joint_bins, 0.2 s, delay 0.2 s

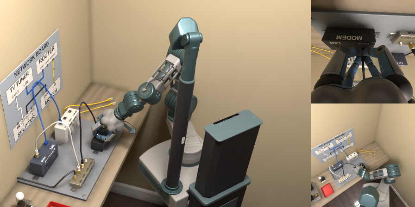R joints 22 -124 -1 135 33 23 -6, 315 299 91, 43 39 -81, -6 91 41, 11, tips 0 -15 157, 14 0 156, 0 14 156, -14 0 156. Torso joints 552. Base. Camera -909 912 1312, 64 -47 -61, -55 -83 7

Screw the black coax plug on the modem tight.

128 128 128 128 128 128 128 25 128 120 131 136 128 131 128 137 131 119 128 131 128 128 128 128
